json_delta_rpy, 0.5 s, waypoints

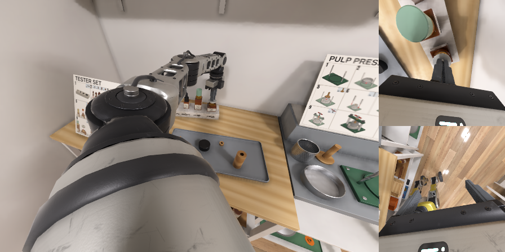R 292 -278 362, 0 0 -100, 0 -100 0, 110. L 443 637 114, -1 0 -100, 89 46 -1, 4. Base. Head 68 43. Camera 71 77 516, 27 67 -69, 93 -38 0

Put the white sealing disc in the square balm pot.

{"right": {"position": {"x": 0.2, "y": -0.1, "z": -0.2}}, "left": {"position": {"x": -0.6, "y": 0.4, "z": -12.3}, "rotation": {"roll": 0.1, "pitch": 0.0, "yaw": -0.1}, "grip": 0.00}, "head": {"pan": -0.1, "tilt": 0.0}}
